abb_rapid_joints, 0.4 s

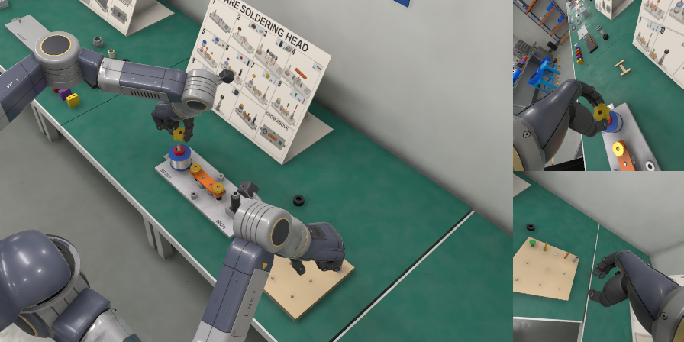R joints 74 74 -59 104 59 -92 30, 482 -394 191, 0 1 -100, 97 -25 0, 29, tips 15 24 125, 24 69 125, 6 69 125, -10 40 66, -21 39 59. L joints 3 94 -98 55 75 -115 141, 560 111 113, 0 0 -100, 5 -100 0, 29, tips 15 -23 124, 24 -67 125, 6 -67 125, -10 -42 56, -22 -42 51. Torso joints 503. Base. Camera 10 -756 1097, 45 49 -74, 73 -68 0
T_ROB_R: MoveAbsJ [74.3,74.3,-58.6,103.5,59.2,-91.8,29.9], vmax, fine, tool0;
T_ROB_R: g_MoveTo 29.5;
T_ROB_R: Set_thumb [15.0,24.2,124.6];
T_ROB_R: Set_index [23.6,68.8,125.1];
T_ROB_R: Set_middle [5.8,68.7,125.1];
T_ROB_R: Set_ring [-10.0,40.1,65.6];
T_ROB_R: Set_little [-21.3,38.5,59.2];
T_ROB_L: MoveAbsJ [3.0,93.9,-97.9,55.5,74.8,-115.3,140.6], vmax, fine, tool0;
T_ROB_L: g_MoveTo 29.1;
T_ROB_L: Set_thumb [15.0,-23.3,124.2];
T_ROB_L: Set_index [23.7,-67.3,125.5];
T_ROB_L: Set_middle [6.4,-67.5,125.5];
T_ROB_L: Set_ring [-10.0,-42.2,55.9];
T_ROB_L: Set_little [-21.9,-42.0,50.9];
Set_torso [502.8];
Set_base [0.0,0.0,0.0];

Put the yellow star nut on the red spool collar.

T_ROB_R: MoveAbsJ [74.2,74.4,-58.5,103.5,59.3,-91.9,29.9], vmax, fine, tool0;
T_ROB_R: g_MoveTo 29.6;
T_ROB_R: Set_thumb [15.1,23.8,124.7];
T_ROB_R: Set_index [23.6,69.1,125.2];
T_ROB_R: Set_middle [5.8,68.8,125.1];
T_ROB_R: Set_ring [-10.2,40.8,64.9];
T_ROB_R: Set_little [-21.0,38.6,59.3];
T_ROB_L: MoveAbsJ [0.9,96.4,-104.0,52.9,85.4,-115.4,149.3], vmax, fine, tool0;
T_ROB_L: g_MoveTo 14.3;
T_ROB_L: Set_thumb [16.9,-43.3,119.1];
T_ROB_L: Set_index [22.7,-56.7,123.1];
T_ROB_L: Set_middle [6.0,-57.6,122.1];
T_ROB_L: Set_ring [-10.1,-42.4,55.8];
T_ROB_L: Set_little [-21.5,-42.0,50.7];
Set_torso [501.6];
Set_base [0.2,-0.1,0.0];
